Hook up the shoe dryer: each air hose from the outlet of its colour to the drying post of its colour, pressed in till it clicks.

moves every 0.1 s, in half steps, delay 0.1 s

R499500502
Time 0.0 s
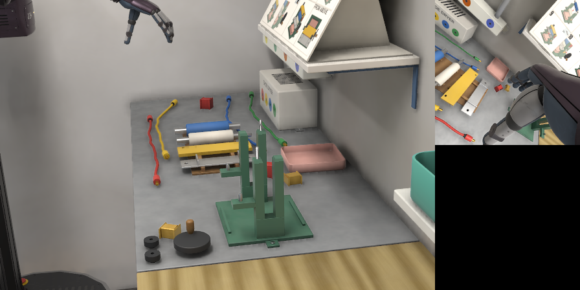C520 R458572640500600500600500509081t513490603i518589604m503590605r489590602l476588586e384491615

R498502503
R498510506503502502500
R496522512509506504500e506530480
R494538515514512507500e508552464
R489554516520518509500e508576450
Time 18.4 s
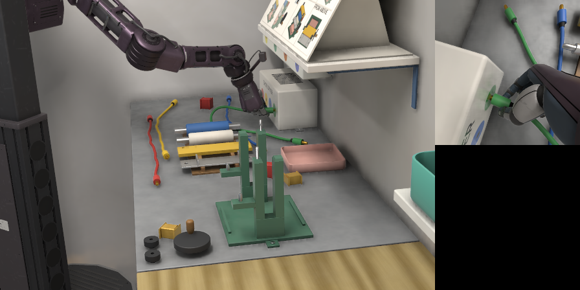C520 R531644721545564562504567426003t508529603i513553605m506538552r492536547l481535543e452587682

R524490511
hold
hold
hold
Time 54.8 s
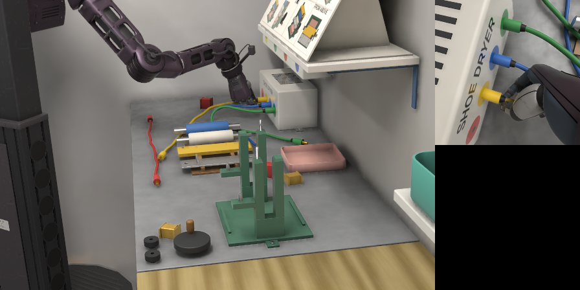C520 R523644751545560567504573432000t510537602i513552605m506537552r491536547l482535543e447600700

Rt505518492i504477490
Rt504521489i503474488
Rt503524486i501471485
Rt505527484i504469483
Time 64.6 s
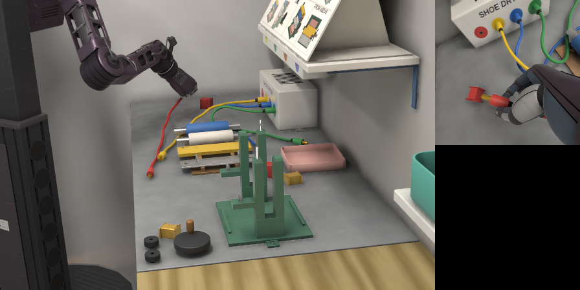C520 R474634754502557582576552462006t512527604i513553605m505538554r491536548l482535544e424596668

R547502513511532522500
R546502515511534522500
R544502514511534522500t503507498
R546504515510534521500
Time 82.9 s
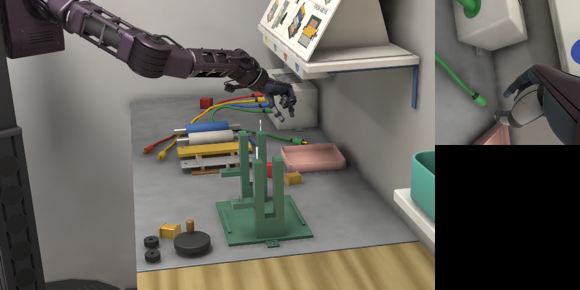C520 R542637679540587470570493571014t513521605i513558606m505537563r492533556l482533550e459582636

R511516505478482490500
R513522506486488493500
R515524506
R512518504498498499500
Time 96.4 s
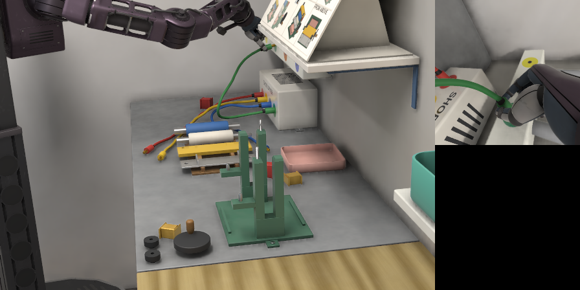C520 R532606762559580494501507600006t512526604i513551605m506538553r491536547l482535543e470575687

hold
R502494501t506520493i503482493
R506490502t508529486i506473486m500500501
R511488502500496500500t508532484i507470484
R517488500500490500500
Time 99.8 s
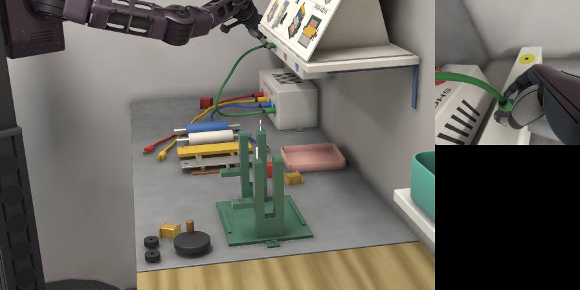C520 R535604762560580494501507600014t512521604i513558605m505536561r492534552l482533547e471573689

R494494501m500500502r500500502l500500501
R488490499r500500502l501500501
R477484501l501500501e506494485
R460476494500504500500r500500502l500500501
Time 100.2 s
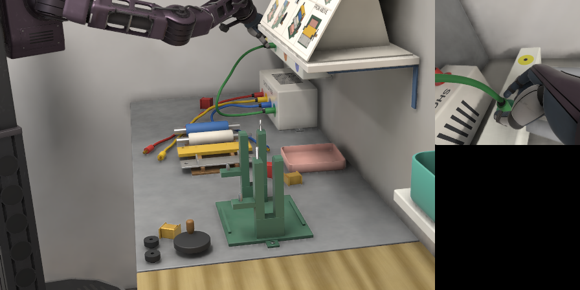C520 R533603762560580494501507600014t512521604i513558605m505536562r492534554l482533548e471573688

R444464486499508502500l500500501
R435466464499516504500l500500501
R437476437502526508500
R454498412505532511500
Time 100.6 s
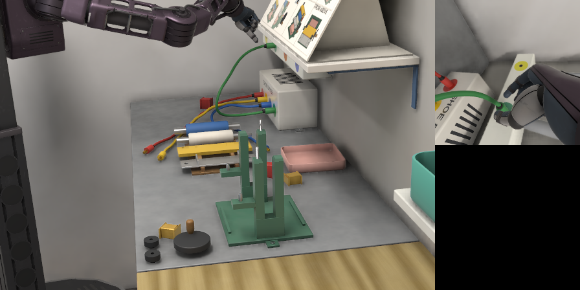C520 R521597753556582487514506599014t512521604i513558605m505536562r492534556l482533549e472573678

R477520399505534511500
R497538396502536508500
R510548398500538507500
R513552400498538506500
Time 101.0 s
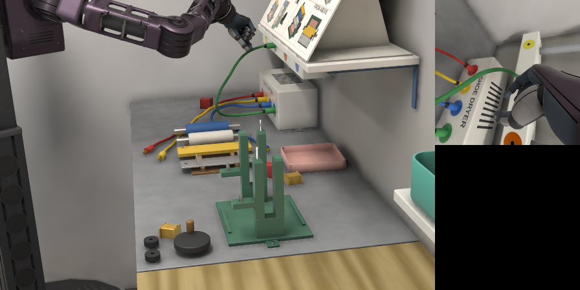C520 R520603735548585478534505594014t512521604i513558605m505536562r492534556l482533549e470577662

R514556403499538504500
R512556401499540502500
R512554401498540499500
R511552403497540498500
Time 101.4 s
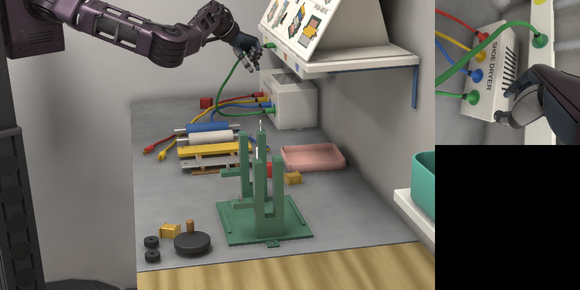C520 R523614716539586466557506582014t512521604i513558605m505536562r492534556l482533549e466580650

R509552402498540496500
R508552401496540495500
R505554401497538493500
R504558403496538492500
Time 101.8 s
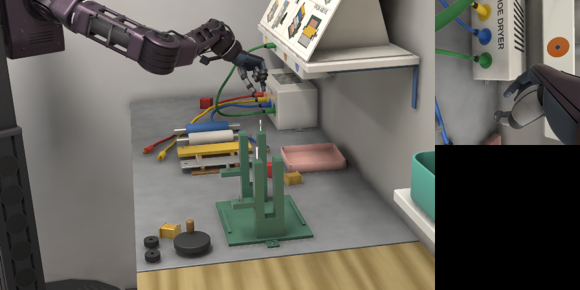C520 R524625696531584455577506564014t512521604i513558605m505536562r492534556l482533549e462582641

R503562407497536491500e479504466
R500560415496534492500
R497554427495530494500
R493544444493522495500
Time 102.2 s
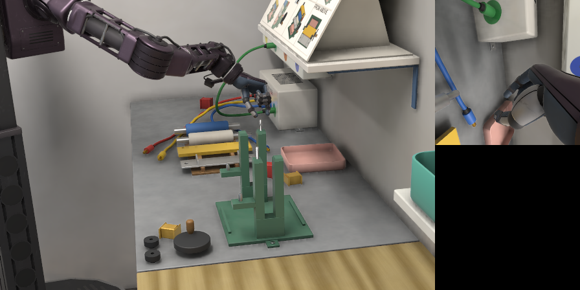C520 R524637679524581447590503544014t512521604i513558605m505536562r492534556l482533549e458583636

R494534459495514497500
R495522475497508501500
hold
R497502498
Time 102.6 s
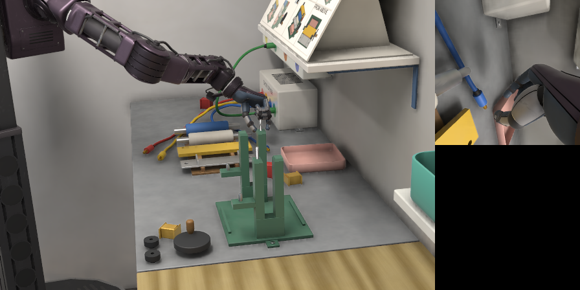C520 R524642672520580444593503538014t512521604i513558605m505536562r492534556l482533549e457584635

hold
hold
R502514504498500499500
R503530507
R503546509497502498500
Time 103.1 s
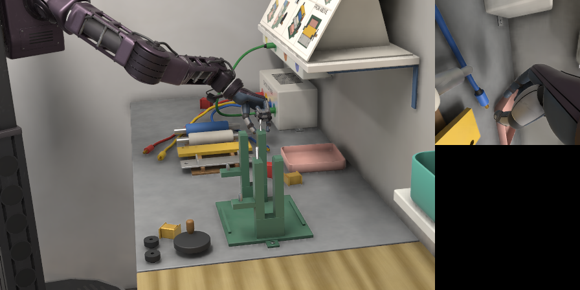C520 R524645673521580443593503538014t512521604i513558605m505536562r492534556l482533549e456586636

R504552508
R501548506
R499536502
R497518501
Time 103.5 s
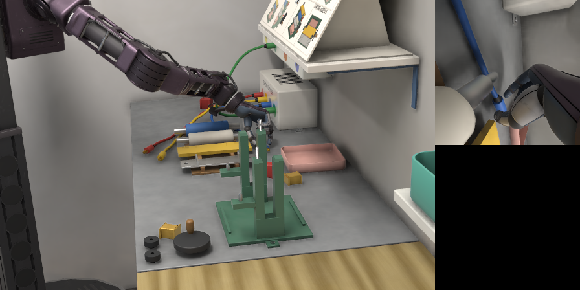C520 R525654674521579442593503537014t512521604i513558605m505536562r492534556l482533549e456591641

R499508502
hold
Rt500504500i500495500
hold
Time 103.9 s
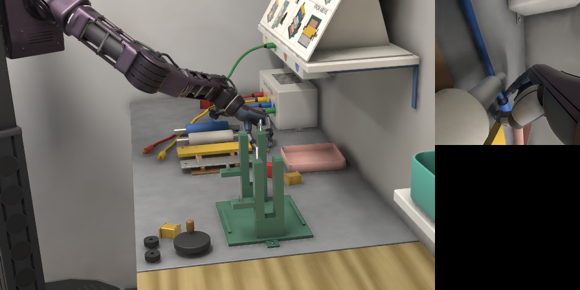C520 R525654674521579442593502537012t512522604i512557606m505536562r492534556l482533549e456592641

Ri500495500
Rt501503501i501493500
hold
Rt500504500i501492499
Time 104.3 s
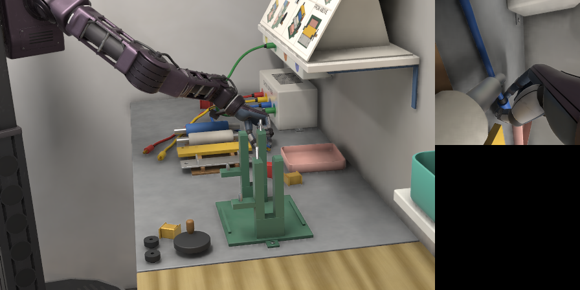C520 R525654674521579442593502537008t513525605i512555606m505536563r492534556l482533549e456592641

Rt500506500i501490499
Rt500502499i501494498
Rt501508497i502488496m500500499r500500499
Rt501514495i503483494m500500497r500500497l501500498
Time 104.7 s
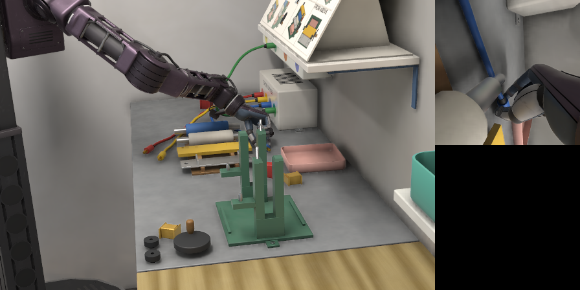C520 R525654674521579442593502537006t513526605i513553606m505537563r492534556l482533549e456592641

Rt502517494i504481493
Ri503481493m500500497
Rm500500497r500500498l500500498
Rr500500498
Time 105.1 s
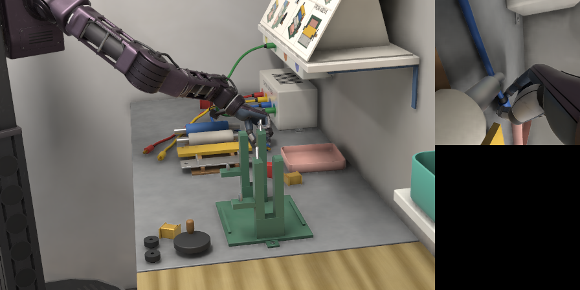C520 R525654674521579442593502537004t513528604i513552606m505537559r492533553l482533547e456592641

Rm500500497r500500498l500500498
hold
Rt502515495m500500497r500500498l500501498
hold
R503494495t501513496i503483494m500500498r500500498l500501498
R511482488502500501500t501512496i503484494m500501498r500501498
R523462477504500498500i502485495l500501499
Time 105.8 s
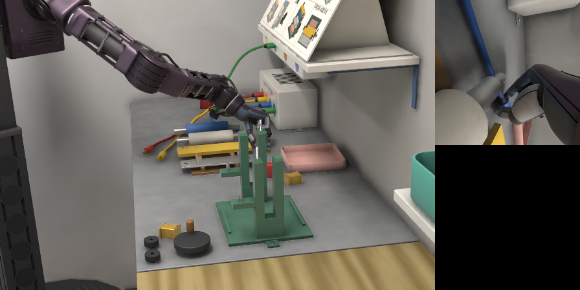C520 R525654673521579442593503537004t513527604i513552606m505537554r492533549l482534544e456591641

R533446469503498495500t501508498i502489497
R542438461499496494500t501505499i501493498m500500501r500502500l500500501
R547438453491496492500m500499502r500501501
R551440448482494490500i501493498m500499503r500500502l501499502
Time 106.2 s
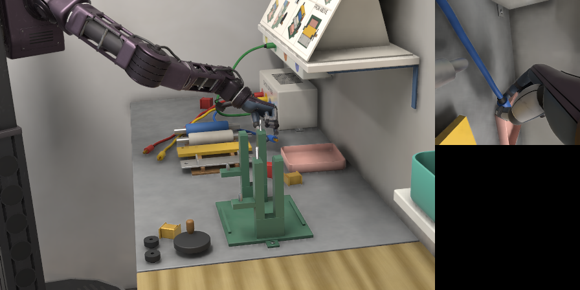C520 R532644667524579443592500539006t513526605i513552606m505538553r492535548l482535543e457585636

R550440445475494487500t500507498
R548440445470492487500
R541440441472492488500t500508498i501493498
R533436438474492489500t500509498i501492498
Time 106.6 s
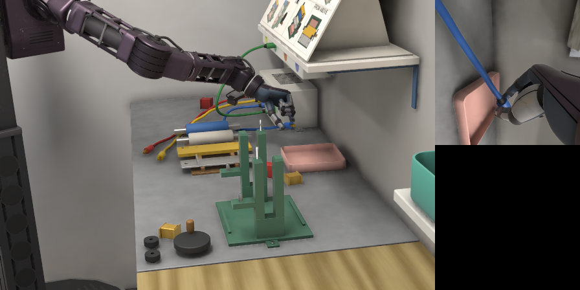C520 R543632656533566432590499543006t513526605i513552606m505537556r492535550l482534545e458580634

R521434434478492490500t500510497i501491497m500500499r499501499l500500499
R513434436481492489500t501507498i501493498
R508436440482492490500t501506498i501494498m500500501r499500500l500500501
R505446447487494491500t501507498i501493498m500500501r500500501l500500501
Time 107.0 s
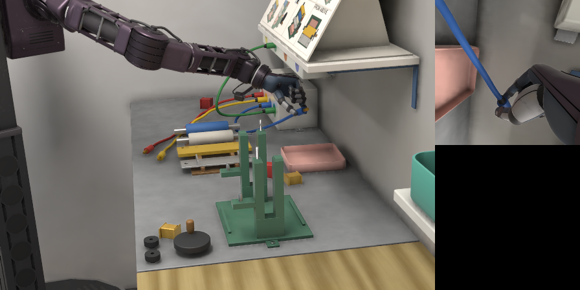C520 R547620643540553426588500548006t513526605i513552606m505537555r491535549l482534544e456572627

R504458459490496493500t500508498i501492498
R501472474t500509498i501490498m500500499r500500499
R501484488497498498500t500510498i501489497l500500499
Rt501510497i502488496m500501498r500501498l500501498
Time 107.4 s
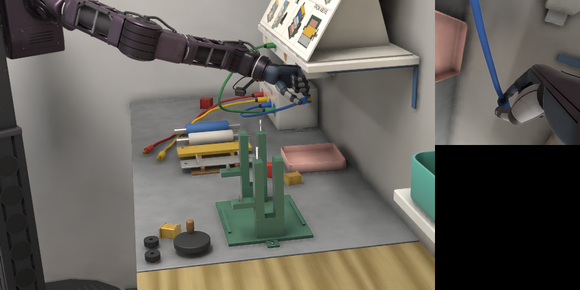C520 R548612636544547424587500550005t513527604i513552606m505537556r491535550l482534545e455568623

hold
Rt500510497m500501498r500501498
R496498502
R493494514503498502500
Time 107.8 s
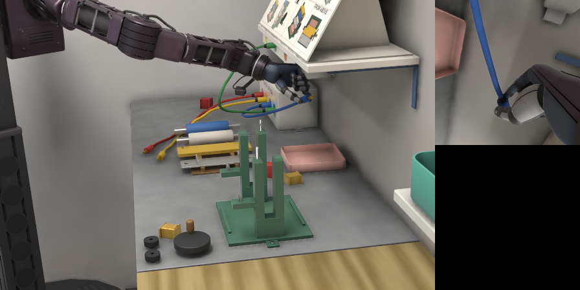C520 R548612636545547424586500551005t514527604i514552606m505538553r491536547l481535543e455568623

R486490527506494502500
R479486544512486504500
R474484555515480506500
R470480564518472510500
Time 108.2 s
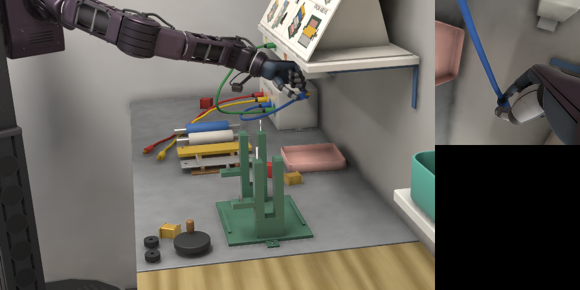C520 R546611642548552429583498556006t513527604i514552606m505538553r491536547l481535543e454565621

R467480569518468513500
R467480572515464513500
R468482570513462514500
R469482569508462513500
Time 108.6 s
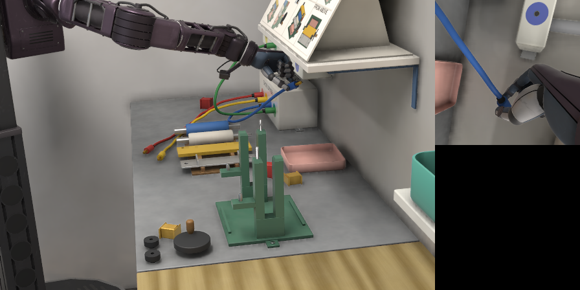C520 R540607655557562446570498572006t513527604i514552606m505538553r491536547l481535543e452560618

R469484566504462512500t503510497
R470486564501460513500
R471488560499460512500
R471490556498462513500
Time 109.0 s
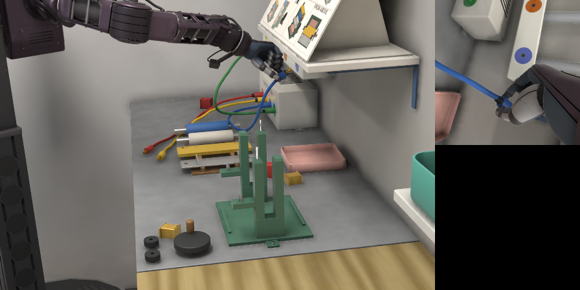C520 R535604670564569466546502589006t512527604i514552606m505538553r491536547l481535543e451557617

R474492552498462513500
R475494551495462514500
R476494549494462513500
R481496548494462513500t506511497
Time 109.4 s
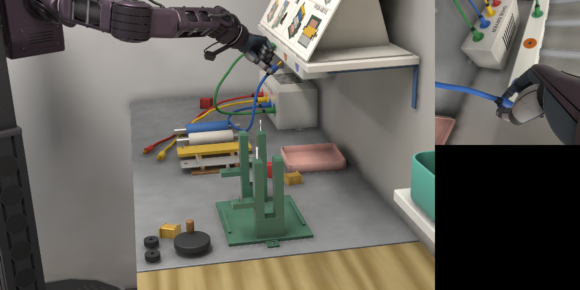C520 R531603678565573478525507597006t511527604i514551606m505538553r491536547l481535543e453558619

R488496545494462513500
R498498545494462513500e524514529
R508500542492462512500e528516537
R521502534492466509500e533526547
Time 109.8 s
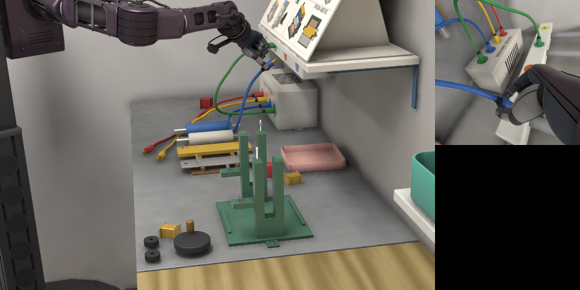C520 R529603687562578491499512599006t512527604i514551606m505538553r491536547l481535543e457561624

R528504522493472507500e532528549
R534506514497484505500e525518541
R533504508e523516538
R521502505e513510524
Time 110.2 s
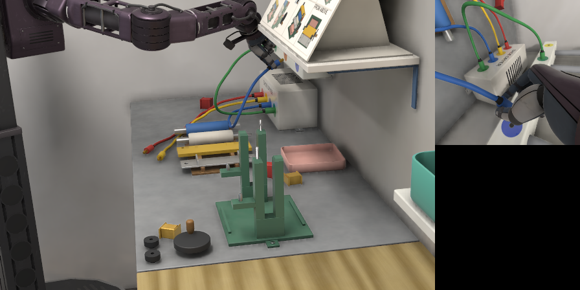C520 R535604692560580498482515597006t512526604i514551606m505538553r491536547l481535543e462565633

R508500503500500500500
hold
hold
hold
